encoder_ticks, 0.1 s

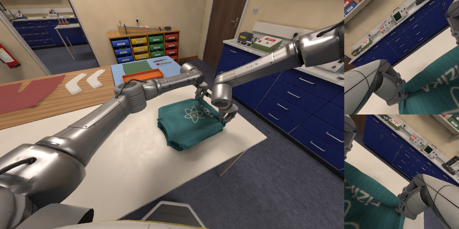R joints 109 46 -125 101 -102 70 -45, 601 -237 891, 0 0 -100, 53 -85 0, 2, tips 16 35 135, 25 52 135, 6 55 136, -12 53 132. L joints 79 13 -66 56 78 -52 -2, 780 -123 891, 0 0 -100, -53 85 1, 3, tips 16 -34 135, 25 -52 135, 7 -55 137, -11 -52 132. Torso joints 681. Base. Head 6 46. Camera 137 6 1380, 69 7 -72, 10 -100 0
3293,2577,627,3203,887,2842,1534,2,16,35,135,25,52,135,6,55,136,-12,53,132,2949,2196,1293,2684,2932,1453,2023,3,16,-34,135,25,-52,135,7,-55,137,-11,-52,132,681,0,0,2048,2112,2570

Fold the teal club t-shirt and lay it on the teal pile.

3288,2574,626,3201,881,2839,1538,0,23,84,110,17,26,121,5,39,127,-11,51,132,2944,2193,1295,2678,2933,1459,2018,0,23,-84,109,17,-27,121,4,-37,127,-11,-51,132,680,0,0,2048,2112,2570
